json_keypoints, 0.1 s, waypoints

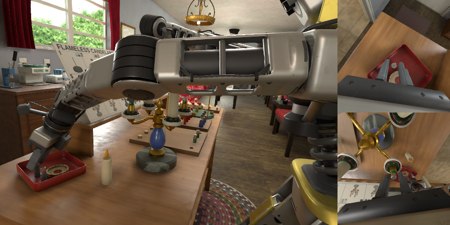R 498 52 236, 24 11 -97, -40 91 0, 26. L 692 226 51, 47 17 -87, 35 -94 0, 26. Base. Camera 186 566 340, 34 -91 -24, -93 -36 7
{"right": {"points": [469.4, 39.4, 351.7, 507.1, 31.5, 235.8, 488.8, 73.1, 235.9]}, "left": {"points": [636.0, 205.6, 154.5, 700.2, 205.0, 50.6, 684.5, 247.9, 50.7]}, "base": [0.0, 0.0, 0.000]}

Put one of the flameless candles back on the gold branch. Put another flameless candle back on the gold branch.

{"right": {"points": [468.9, 38.5, 388.5, 506.8, 30.4, 272.7, 488.7, 72.1, 272.8]}, "left": {"points": [634.2, 205.2, 187.9, 698.2, 204.1, 83.8, 682.6, 247.1, 83.8]}, "base": [0.1, 0.0, 0.000]}
